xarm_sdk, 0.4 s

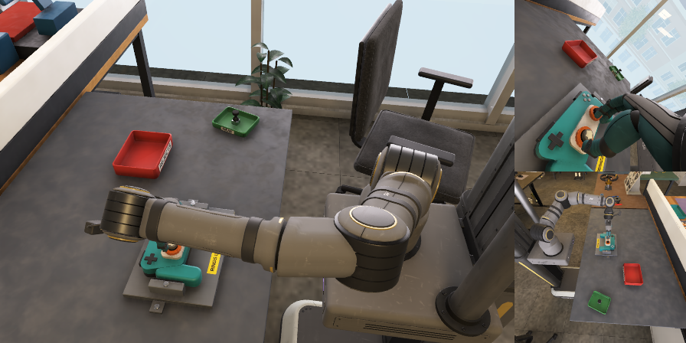R 475 108 964, 0 1 -100, -9 -100 -1, 40, tips 13 13 105, 20 65 106, 6 65 105. Base. Camera 263 524 1560, 8 -71 -70, -99 -13 1
arm.set_servo_cartesian([474.8, 108.3, 963.9, -179.7, 0.1, -5.4])
arm.set_gripper_position(420)
arm.move_thumb(12.7, 12.8, 104.5)
arm.move_index(19.9, 65.2, 105.6)
arm.move_middle(5.6, 65.2, 104.9)
base.move(0.0, 0.0, 0.0)

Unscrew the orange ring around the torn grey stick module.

arm.set_servo_cartesian([475.2, 115.0, 954.9, -180.0, -0.1, -42.0])
arm.set_gripper_position(423)
arm.move_thumb(12.8, 12.5, 104.5)
arm.move_index(19.9, 65.4, 105.6)
arm.move_middle(5.6, 65.1, 104.9)
